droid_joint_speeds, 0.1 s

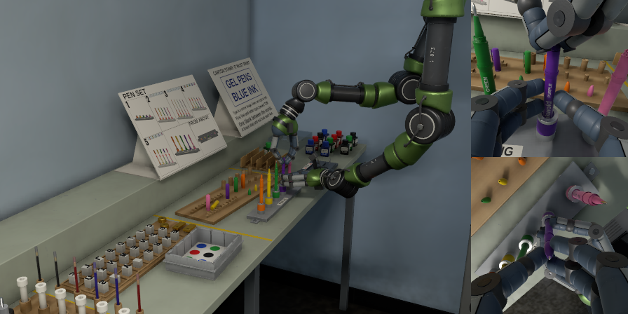R joints -32 15 80 14 -58 160, 531 84 990, -2 1 -100, -66 -75 1, 0, tips 0 -10 146, 12 9 147, -12 4 145. L joints -17 -8 61 -43 36 130, 529 79 924, 98 -1 -17, -1 -100 0, 7, tips 0 12 146, 12 -12 146, -12 -12 147. Torso joints 831. Base. Camera -95 1711 1545, 42 -85 -30, -90 -44 0

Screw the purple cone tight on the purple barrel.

[0.00, 0.00, 0.00, 0.00, 0.00, 0.00, 1.00, 0.000, 0.008, -0.009, 0.000, 0.000, 0.000, 0.000, 0.000, 0.000, 0.00, 0.00, 0.00, 0.00, 0.00, 0.00, 1.00, 0.000, 0.000, 0.000, 0.000, 0.000, 0.000, 0.000, 0.000, 0.000, 0.000, 0.000, 0.000, 0.00]
